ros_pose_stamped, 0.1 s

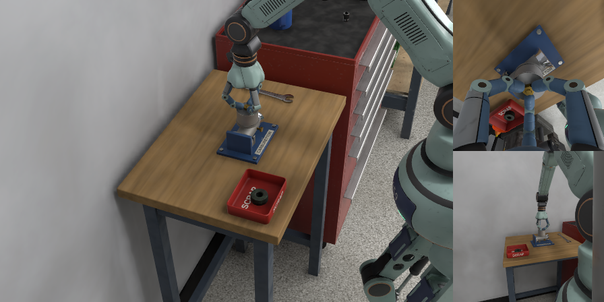R 441 -259 113, 0 1 -100, -99 16 0, 15, tips 0 -16 132, 13 7 133, -13 9 133. Base. Camera 538 982 1054, -2 -75 -66, -100 7 -5
pose: {position: {x: 0.4405, y: -0.2590, z: 0.1128}, orientation: {x: -0.649, y: 0.761, z: 0.003, w: 0.001}}
gripper: {position: 0.0150}
thumb: {thumb_x: 0.0000, thumb_y: -0.0157, thumb_z: 0.1321}
index: {index_x: 0.0133, index_y: 0.0068, index_z: 0.1330}
middle: {middle_x: -0.0128, middle_y: 0.0093, middle_z: 0.1330}
base: {forward: 0.0000, left: 0.0000, turn_left: 0.000}

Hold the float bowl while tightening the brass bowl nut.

pose: {position: {x: 0.4415, y: -0.2586, z: 0.1125}, orientation: {x: -0.642, y: 0.766, z: 0.003, w: 0.001}}
gripper: {position: 0.0228}
thumb: {thumb_x: 0.0000, thumb_y: -0.0207, thumb_z: 0.1321}
index: {index_x: 0.0163, index_y: 0.0098, index_z: 0.1320}
middle: {middle_x: -0.0178, middle_y: 0.0103, middle_z: 0.1320}
base: {forward: 0.0001, left: 0.0000, turn_left: 0.000}
